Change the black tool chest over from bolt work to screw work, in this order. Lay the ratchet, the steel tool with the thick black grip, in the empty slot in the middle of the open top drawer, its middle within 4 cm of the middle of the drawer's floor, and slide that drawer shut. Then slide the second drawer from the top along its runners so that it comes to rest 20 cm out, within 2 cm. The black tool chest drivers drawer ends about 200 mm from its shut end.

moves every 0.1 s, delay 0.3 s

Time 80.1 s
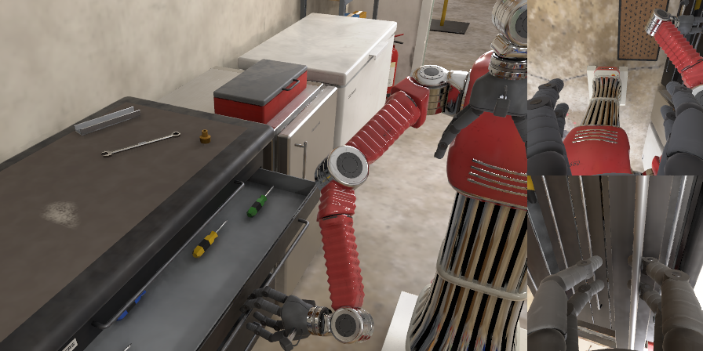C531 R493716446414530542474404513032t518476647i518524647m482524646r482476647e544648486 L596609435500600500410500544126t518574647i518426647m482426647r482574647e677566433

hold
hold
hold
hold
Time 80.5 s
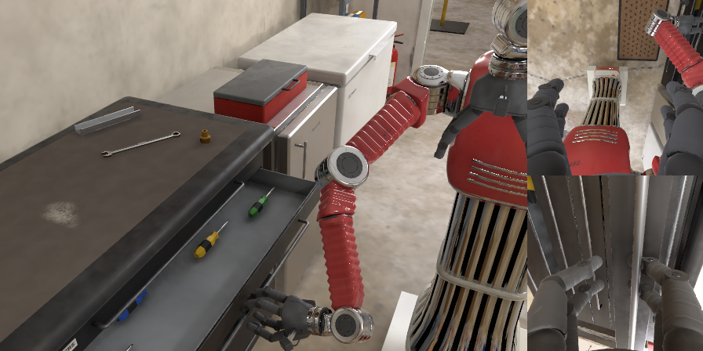C531 R493716446414530542474404513031t518476647i518524647m482524646r482476647e544648486 L596609435500600500410500544126t518574647i518426647m482426647r482574647e677566433

hold
hold
hold
hold
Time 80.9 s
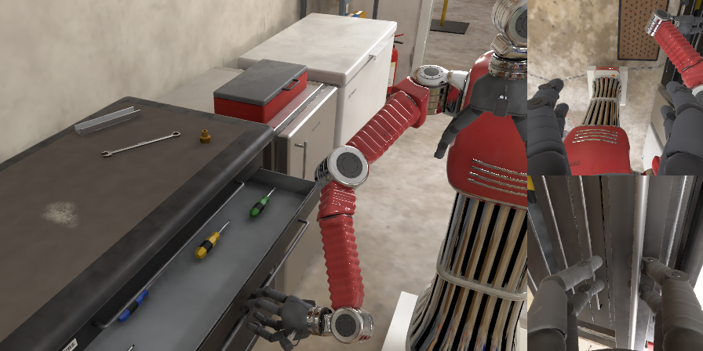C531 R493716446414530542474404513031t518476647i518524647m482524646r482476647e544648486 L596609435500600500410500544126t518574647i518426647m482426647r482574647e677566433

hold
hold
hold
hold
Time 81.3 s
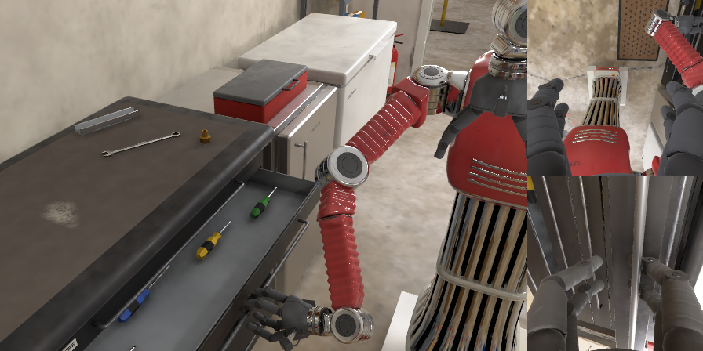C531 R493716446414530542474404513031t518476647i518524647m482524646r482476647e544648486 L596609435500600500410500544126t518574647i518426647m482426647r482574647e677566433

hold
hold
Ri500497499
Rm500495499
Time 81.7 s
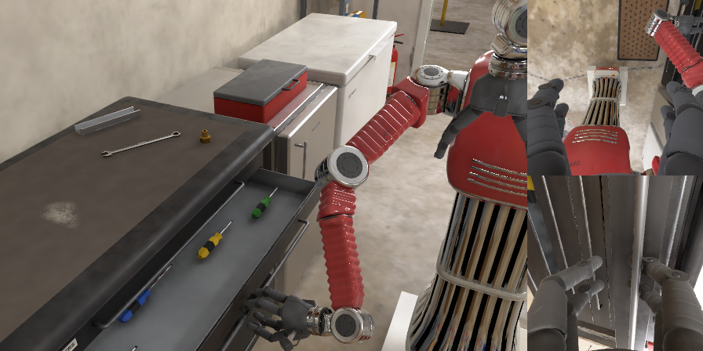C531 R493716446414530542474404513031t518476647i518524647m482524646r482476647e544648486 L596609435500600500410500544126t518574647i518426647m482426647r482574647e677566433

hold
hold
hold
hold
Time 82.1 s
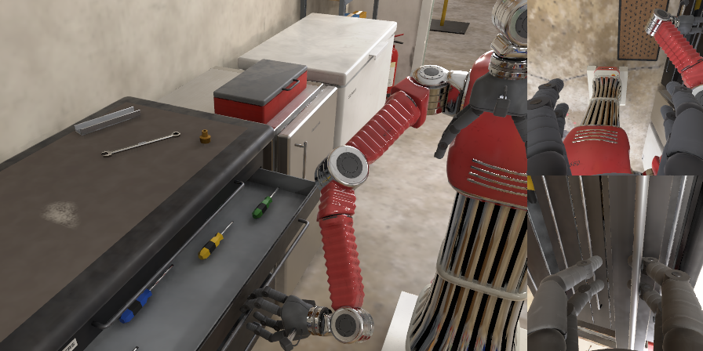C531 R493716446414530542474404513032t518476647i518524647m482524646r482476647e544648486 L596609435500600500410500544126t518574647i518426647m482426647r482574647e677566433

hold
Ri500496499
hold
hold
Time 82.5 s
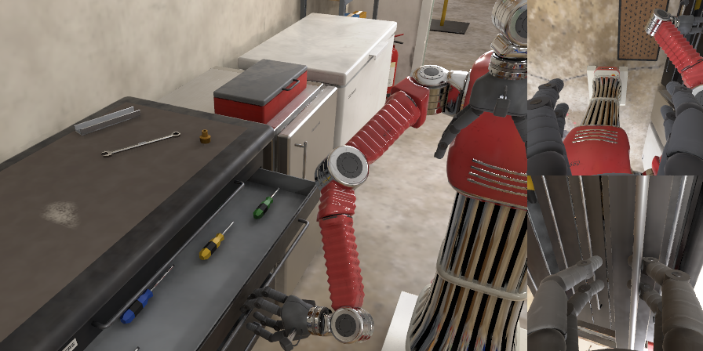C531 R493716446414530542474404513032t518476647i518524646m482524646r482476647e544648486 L596609435500600500410500544126t518574647i518426647m482426647r482574647e677566433

hold
hold
R502493500
R502486500t500499500i500497500m500496500r500499500
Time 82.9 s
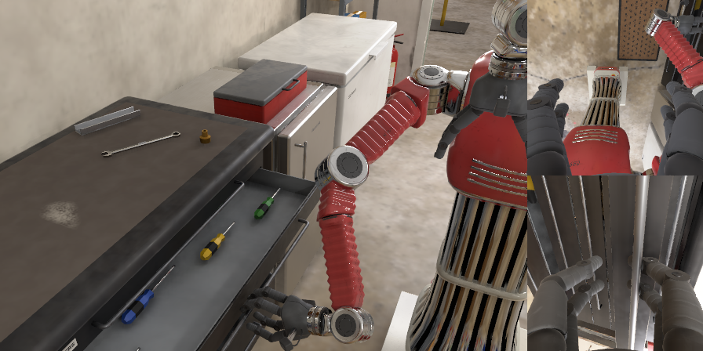C531 R493716446414530542474404513032t518476647i518524646m482524646r482476647e544648486 L596609435500600500410500544126t518574647i518426647m482426647r482574647e677566433

R505481498
R508482497i500501500m500500499
R516488493t500498500i500504500m500505500r500498500
R522491490t500500499i500503500m500504500r500500499
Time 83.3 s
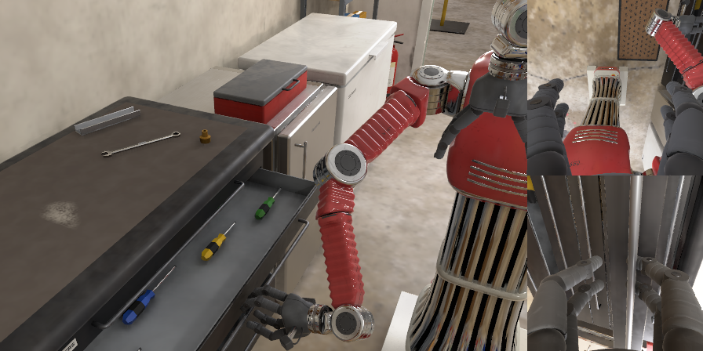C531 R494714445414530542473405513029t518476647i518522646m482521646r482476647e542646486 L596609435500600500410500544126t518574647i518426647m482426647r482574647e677566433

R524484489t500497500i500506501m500507501r500497500
R519474491t500499500i500502501m500503501r500499500
R514471494t500496500i500505500m500505500r500496500
R509474497t500493500i500507500m500507500r500493500e499482496
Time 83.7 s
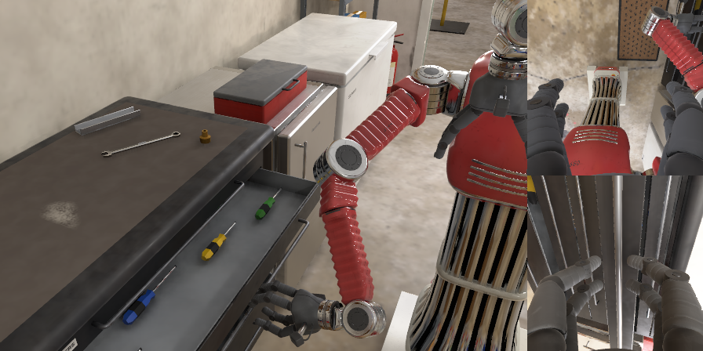C531 R501708442414530542473405513033t518475647i518524646m482524646r482475647e543642484 L596609435500600500410500544126t518574647i518426647m482426647r482574647e676566433

R504483499t500491500i500509500m500509500r500491500
R502492500i500507500
R501498501
hold
